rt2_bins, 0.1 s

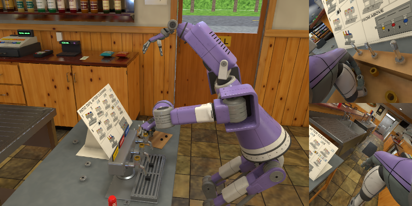R 523 -453 424, 12 7 -99, 98 12 12, 96, tips 15 -12 123, 21 106 124, 4 106 125, -13 107 122. L 507 -58 2, 10 7 -99, -78 -61 -12, 4, tips 18 -32 106, 19 -58 108, 7 -44 71, -10 -40 63. Base. Camera 283 1213 789, 12 -91 -40, -99 -14 0

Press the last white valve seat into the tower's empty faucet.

0 128 128 128 128 128 128 0 128 128 128 128 128 128 128 128 128 128 128 128 128 128 131 128 128 128 255 128 128 128 128 128 128 128 128 128 128 128 128 128 128 128
